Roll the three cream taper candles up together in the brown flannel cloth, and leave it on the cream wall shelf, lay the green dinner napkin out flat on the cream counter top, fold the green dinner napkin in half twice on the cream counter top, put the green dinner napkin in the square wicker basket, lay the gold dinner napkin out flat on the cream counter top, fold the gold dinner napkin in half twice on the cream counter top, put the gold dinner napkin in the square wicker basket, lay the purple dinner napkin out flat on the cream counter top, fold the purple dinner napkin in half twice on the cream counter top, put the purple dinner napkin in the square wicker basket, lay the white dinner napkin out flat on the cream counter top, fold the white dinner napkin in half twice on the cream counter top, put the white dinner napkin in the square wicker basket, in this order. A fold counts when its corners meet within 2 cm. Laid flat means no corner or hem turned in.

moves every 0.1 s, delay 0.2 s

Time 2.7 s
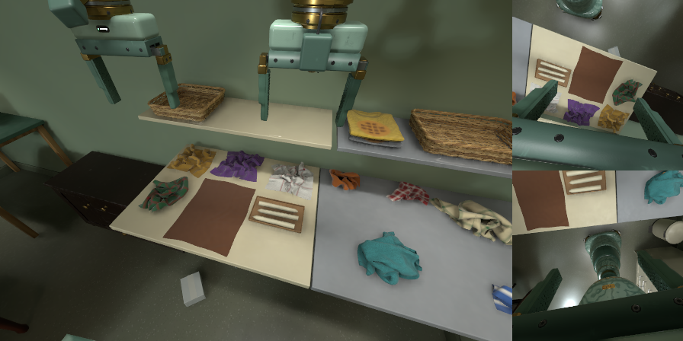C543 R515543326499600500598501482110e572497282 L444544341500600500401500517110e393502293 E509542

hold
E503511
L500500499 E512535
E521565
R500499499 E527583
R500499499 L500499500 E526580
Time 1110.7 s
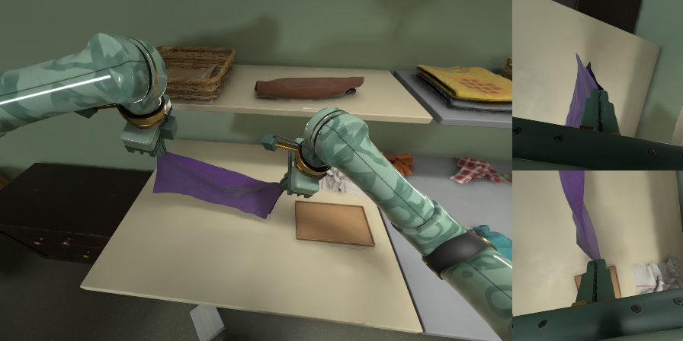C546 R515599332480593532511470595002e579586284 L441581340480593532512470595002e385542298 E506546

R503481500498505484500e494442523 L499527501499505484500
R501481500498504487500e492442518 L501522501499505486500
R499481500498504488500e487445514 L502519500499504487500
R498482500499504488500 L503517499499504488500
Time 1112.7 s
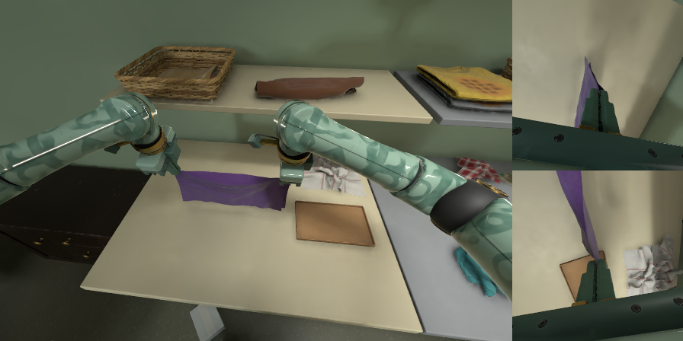C546 R518605341503596527512472595002e578570293 L440606349503596527512473595002e381563291 E506546

hold
hold
hold
hold
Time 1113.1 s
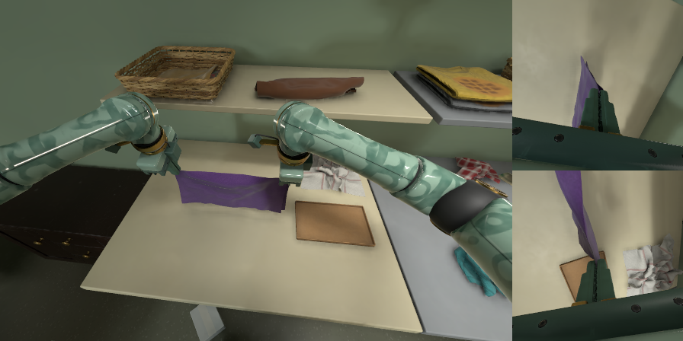C546 R518605341503596527512472595002e578570293 L440606349503596527512473595002e381563291 E506546

hold
hold
hold
hold
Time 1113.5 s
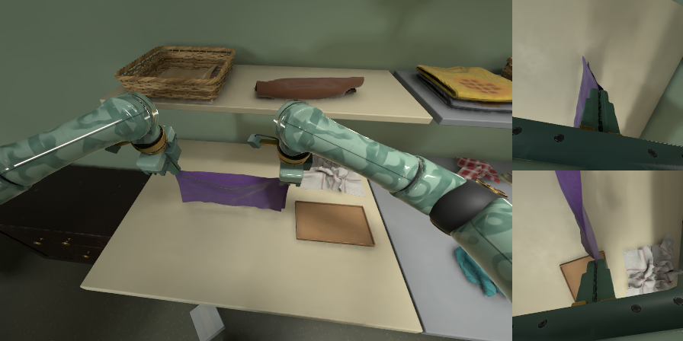C546 R518605341503596527512472595002e578570293 L440606349503596527512473595002e381563291 E506546

hold
R501501503501500500500 L501501502502499500500
R501502506503500500500 L501502505503499500500
R501504509504500500500 L501504509504500500500
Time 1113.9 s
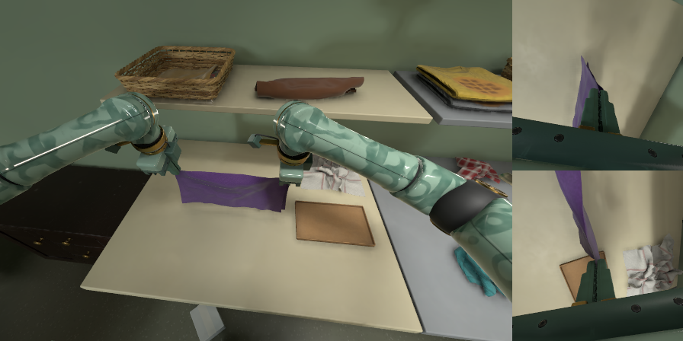C546 R518605341503596527512472595002e578570293 L440606349503596527512473595002e381563291 E506546

R501506510505500499500 L501505511505501499500
R501507509505500499500 L501506510505500499500
R501507507504500500500 L501507507504500499500
R501507504503500500500 L501507503503500500500
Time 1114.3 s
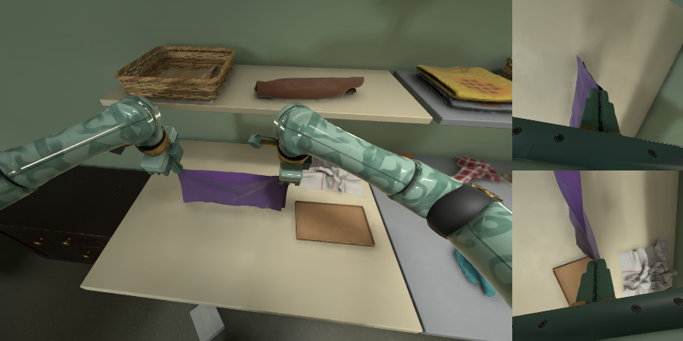C546 R518607345504595532512468594002e577572293 L440608353504595532512468594002e382565291 E506546

R500507500 L500507500
R500508499 L500507499501500500500
R500508498501500500500 L500508499
R500508498 L500508498501500500500
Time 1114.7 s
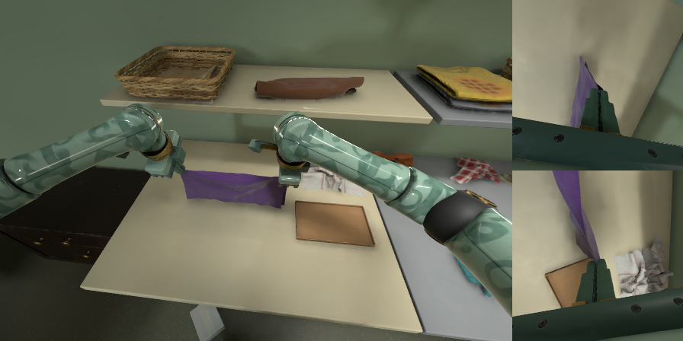C546 R519610347505593536511464592002e577575292 L441611355504593536512464592002e382567290 E506546

R499508496 L500508496
R499507490 L499508490
R499507481 L497508482
R498508474 L497508475
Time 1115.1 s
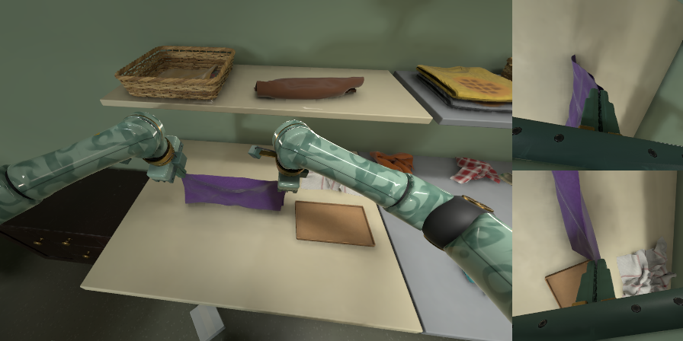C546 R518614346505593537511463592002e577577290 L441615354504593537512463592002e382569289 E506546

R497509471 L497509471
R497511474500500500500e504512491 L497511473
R497514478 L498514477500500500500
R498516481501500500500 L498517481
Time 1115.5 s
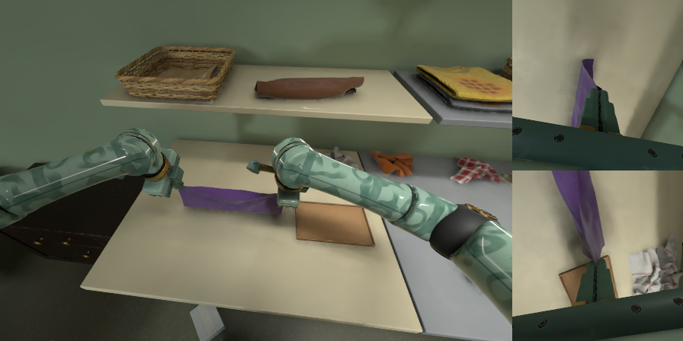C546 R517618336505593537511462592002e580580288 L439619345504593537512462592002e377569284 E506546

R498518482 L498518482501500500500
R498519482 L498519482
R498519482501500500500 L498519482501500499500
R499520482 L498519483
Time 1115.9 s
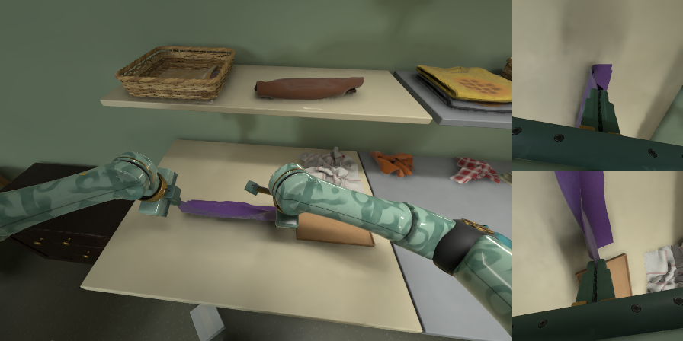C546 R516625328504592538511462592002e581586284 L438626336504592538512462592002e374570278 E506546

R498520482501500500500 L498520482502500500500
R498520482502500500500 L499521482
R498520482 L499520482502500500500
R498518483502500500500 L498518483
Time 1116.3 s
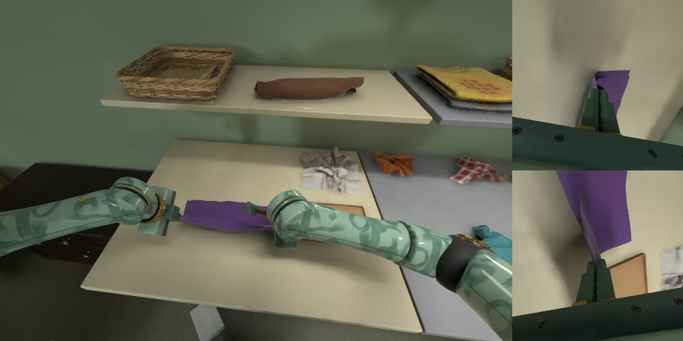C546 R515634320505592539511461591002e581591279 L437634328505592540511460591002e372573273 E506546

R498516483 L498516483502500500500
R499513483502500500500 L498514482
R499511481502500500500 L498512481502500500500
R498509481502500500500 L498510482
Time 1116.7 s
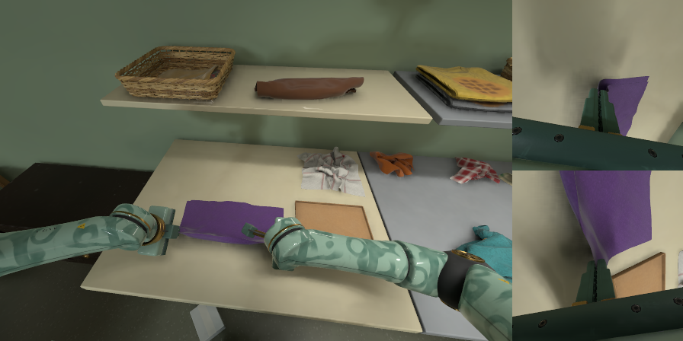C546 R514642313505591542511458590002e582596274 L436643321505591542511458590002e371575268 E506546

R498509482 L498508482502500500500
R498507486501500499500 L498506486
R499504491 L499504490501500499500
R500501495501500500500 L500502495
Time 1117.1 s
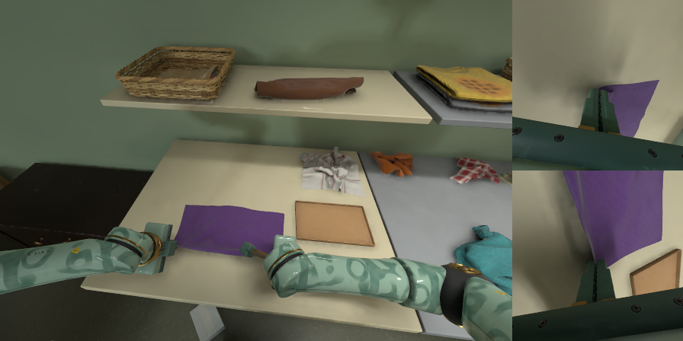C546 R513647305505590544511456589002e582600270 L435647313505590544511456589002e369575264 E506546

hold
hold
hold
R500499500500500500513 L500499500500500500513
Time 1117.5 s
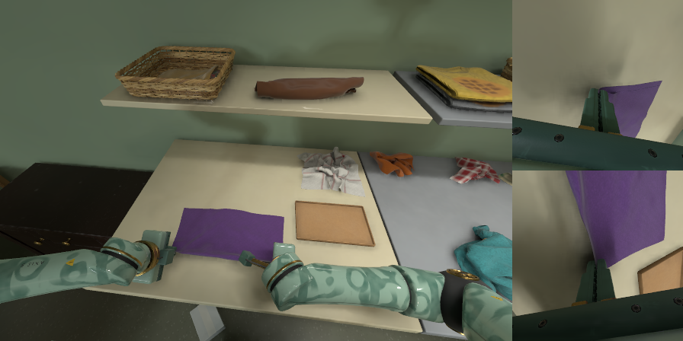C546 R513648302505589545511455588002e581601269 L435648310506589545511455589002e368575262 E506546

R500498500500500500528 L500497500500500500528
R500496500 L500496500
R500498498500500500503 L500499496499500500503
R500496499499500500500 L500498497
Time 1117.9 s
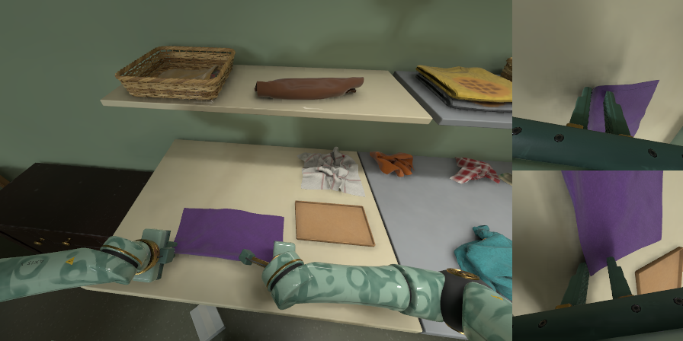C546 R513647303505589545511454588029e581601269 L435647311506589546511454588029e368575262 E506546

R500495499498500500500 L499496499498500501500
R500490500495500501500 L499491500495500501500
R500485501492500501500 L500485500492500501503
R500479501490500501500 L500479499490500501500
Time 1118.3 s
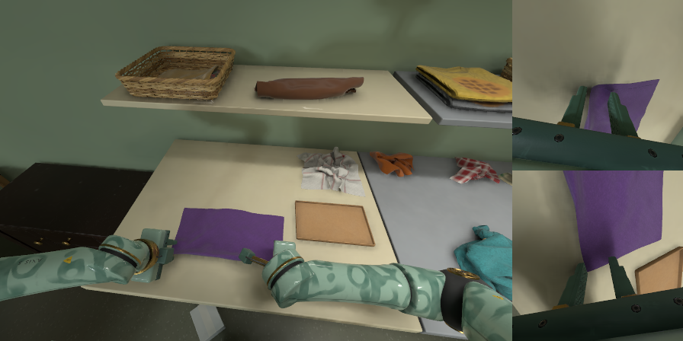C546 R513646302505590544511456589032e581601269 L435646310505590544511456589032e368574263 E506546

R500476501489500501504 L500476499489500501500
R500478500488500501500 L500478500488500501500
R500483499489501501503 L501483501488501502504
R499491499493507502500 L503489504491507502500
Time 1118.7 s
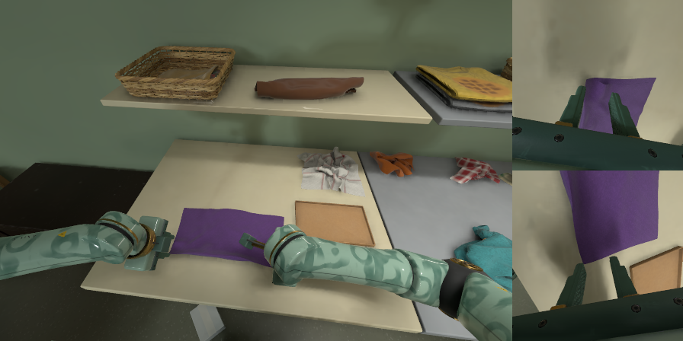C546 R513637303503595531512469594036e581597273 L435638310504595532512468594035e368571266 E506546

R497498499497513503503 L504495507495513503504
R494500499499516503500 L506498510498515503500
R491500499500516503503 L508498513498516503503
R489500499500517503500 L510498516497517503500
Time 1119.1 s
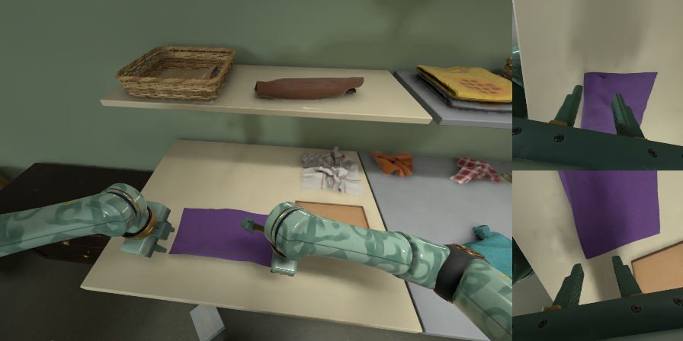C546 R512633302502598520522480595042e580594277 L436633312503598519522481596043e370570271 E506546

R487500499499517503503 L512498518497518503503
R486500500499517504500 L513499518498518502500
R485500499500517504503 L514499519498518502503
R484500499500518504500 L515499518498517503500
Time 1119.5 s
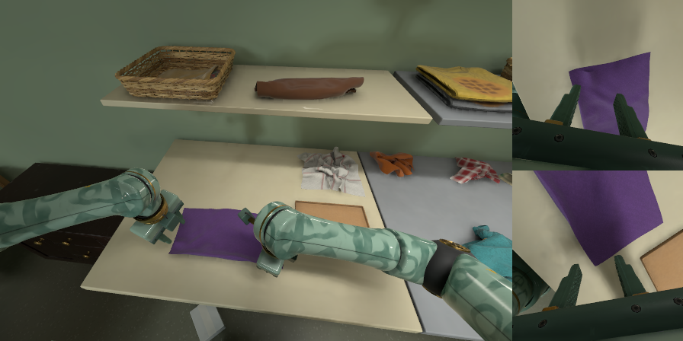C546 R508633302503598519546482587048e576594279 L440633319503599514547487587049e375572278 E506546

R484500500500518503504 L515498517498517503503
R485500500499517503500e484502502 L514498515498517503500
R485500500499516504500 L514499513498517503503
R485500500500516504500 L515500510498517502500
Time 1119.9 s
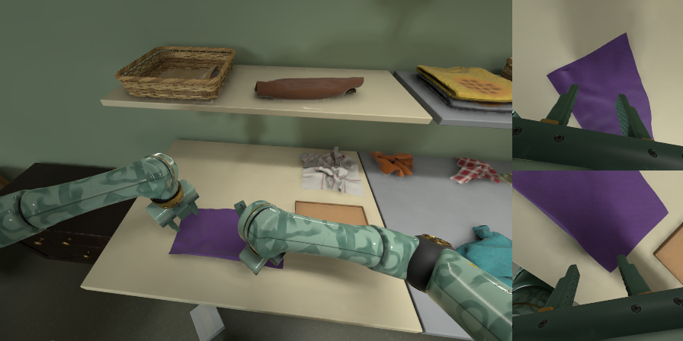C546 R501633302503598518569485571055e569593282 L446632326502600509568492573055e383575286 E506546

R485500501501516503505 L517501509499516501503
R483501502501516503500 L519503509499516501500
R482502503500516503503 L520503509499517501500
R482503503500517503500 L522503508499517500500
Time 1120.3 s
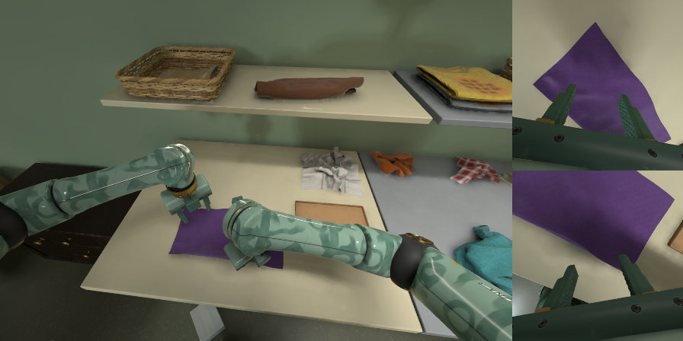C546 R494634303502598517585489552060e563594282 L453633331501600506585496553061e390576292 E506546

R481503503501517503500 L524505507499517500505
R481503503501516503500e481504496 L524505506500516501500
R482503504501516504505 L523505506500516501503
R483503504500515504500 L521505505499516500500
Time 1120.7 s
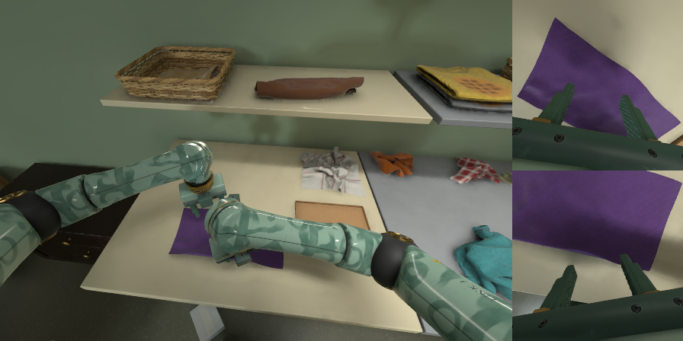C546 R486635304503599517595492529063e555594283 L463635335501600503596498530066e400579297 E506546

R484503503500515503503 L520505505499515500500
R486502502501513502500 L517504504500514500500
R489502502501512502503 L514503503500512501505
R492501501501511503500 L510502501499511501500
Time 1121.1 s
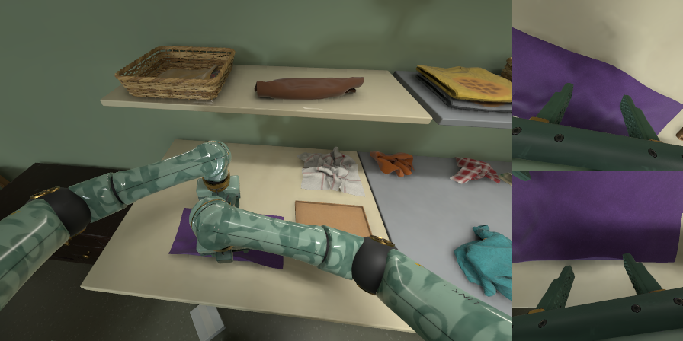C546 R479637306502599517600497506071e547595281 L472637337501600501600499506069e409581301 E506546

R495500501500509502500 L507502501499509500500
R498500500500505501500 L503501500500505500500
hold
hold
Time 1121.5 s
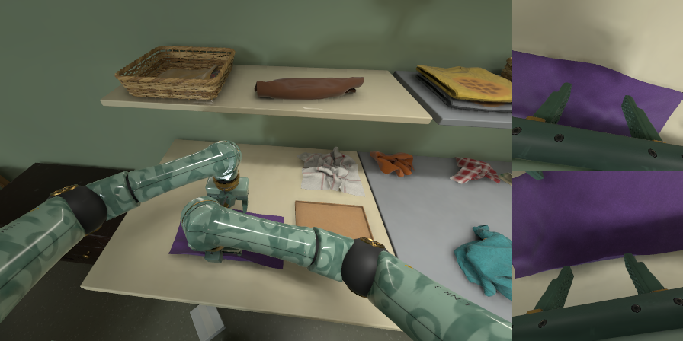C546 R475638307502599517599500489074e543595281 L477638339500600500599500489074e415582302 E506546

hold
hold
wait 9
R499503500 L499503500
R499507501 L498507500
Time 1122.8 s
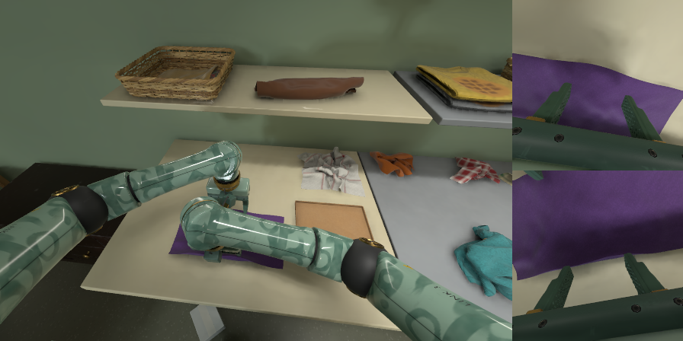C546 R475638307502598517599500488074e543595281 L477639338500600500599500488074e415582302 E506546

R498512501 L496512500
R498516501 L496516500
R498516501 L496516500
R499514501 L497514500
